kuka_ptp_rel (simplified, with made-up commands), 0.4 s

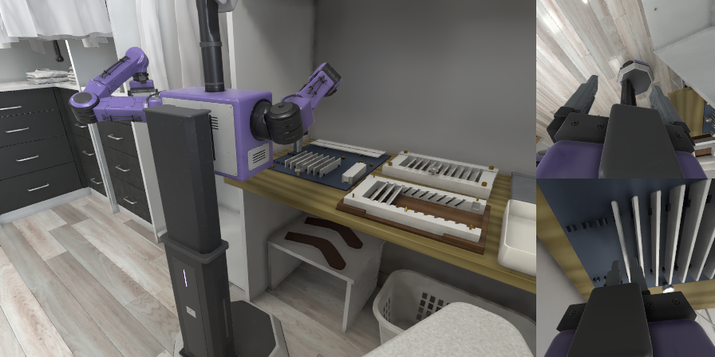R joints 113 2 48 71 -30 -74 77, 555 -10 80, -1 0 -100, -9 -100 0, 19. L joints 89 141 122 125 -5 -154 104, 147 537 289, 0 0 -100, 77 -64 0, 94. Torso joints 805. Base. Camera -644 -688 528, 75 53 -40, 57 -82 -2

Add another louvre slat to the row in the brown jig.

R: PTP_REL {A1 -0.06, A2 -0.24, A3 -0.08, A4 -0.23, A5 0.14, A6 -0.01, A7 -0.02}
L: PTP_REL {A1 0.04, A2 -0.10, A3 -0.12, A4 -0.12, A5 -0.09, A6 -0.03, A7 -0.03}
